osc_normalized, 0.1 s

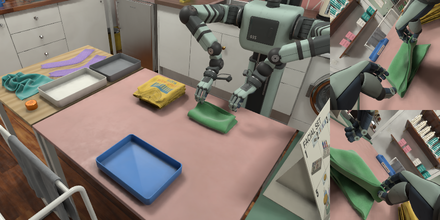R 547 -69 858, 37 3 -93, 93 10 37, 3, tips 13 34 103, 18 49 105, 3 49 105, -11 45 102. L 520 85 881, 17 -6 -98, -94 30 -18, 33, tips 12 -17 104, 18 -62 105, 3 -62 105, -11 -63 102. Base. Camera 1429 415 1534, -63 -51 -59, -63 78 0

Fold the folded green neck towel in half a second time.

[-0.009, 0.001, -0.013, 0.000, 0.000, 0.000, 1.00, 0.000, 0.000, 0.000, 0.000, 0.000, 0.000, 0.000, 0.000, 0.000, 0.000, -0.006, 0.000, 0.000, 0.000, 0.000, 0.000, 0.000, 0.000, 0.19, 0.000, 0.000, 0.000, 0.000, 0.000, 0.000, 0.000, 0.000, 0.000, 0.000, 0.000, 0.000, 0.000, 0.000, 0.000]
